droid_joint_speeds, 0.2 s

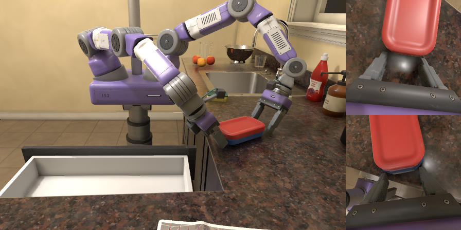R joints -37 90 -16 37 40 65 82, 467 299 931, -26 54 -80, 90 44 0, 70. L joints 56 39 3 84 15 57 53, 376 484 929, 22 -45 -87, -90 -44 0, 70. Torso joints 290. Camera 1123 138 1304, -91 3 -41, 3 100 2

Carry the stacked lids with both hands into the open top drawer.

[0.04, 0.12, -0.01, -0.28, -0.04, 0.17, 0.03, 0.26, 0.00, -0.04, 0.00, 0.10, 0.03, -0.08, 0.02, 0.25, 0.000]
